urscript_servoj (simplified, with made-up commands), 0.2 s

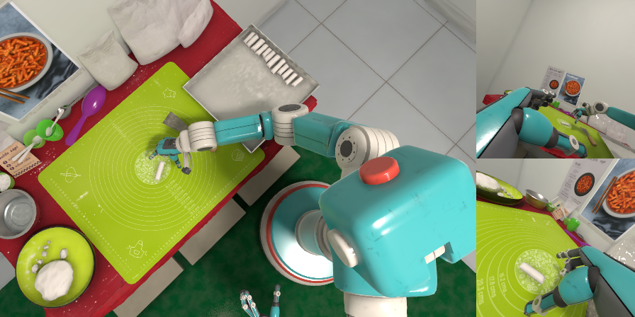R joints 38 29 -23 75 32 -42 35, 484 -181 594, 21 36 -91, 96 -26 11, 46, tips 10 -7 81, 10 69 82, 4 29 49, -7 26 44, -14 26 40. L joints -26 52 -14 112 8 47 93, 237 120 684, 13 -99 -1, -93 -12 -36, 63, tips 10 8 81, 14 -69 82, 3 -70 83, -8 -70 80, -19 -69 68. Torso joints 139. Camera 296 -21 1498, 0 -19 -98, -100 -2 0
right: servoj([0.6611, 0.5017, -0.3977, 1.3118, 0.5630, -0.7309, 0.6122])
right: rq_move(68)
right: set_thumb([0.010, -0.007, 0.081])
right: set_index([0.010, 0.069, 0.082])
right: set_middle([0.004, 0.029, 0.049])
right: set_ring([-0.007, 0.026, 0.044])
right: set_little([-0.014, 0.026, 0.040])
left: servoj([-0.4596, 0.9162, -0.2363, 1.9485, 0.1483, 0.8172, 1.6214])
left: rq_move(0)
left: set_thumb([0.010, 0.008, 0.081])
left: set_index([0.014, -0.069, 0.082])
left: set_middle([0.003, -0.070, 0.083])
left: set_ring([-0.008, -0.070, 0.080])
left: set_little([-0.019, -0.069, 0.068])
set_torso([0.139])

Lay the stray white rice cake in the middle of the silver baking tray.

right: servoj([0.6779, 0.4856, -0.4060, 1.2722, 0.5639, -0.7130, 0.5999])
right: rq_move(147)
right: set_thumb([0.010, 0.007, 0.082])
right: set_index([0.010, 0.056, 0.083])
right: set_ring([-0.006, 0.026, 0.044])
left: servoj([-0.4589, 0.9155, -0.2369, 1.9472, 0.1475, 0.8178, 1.6220])
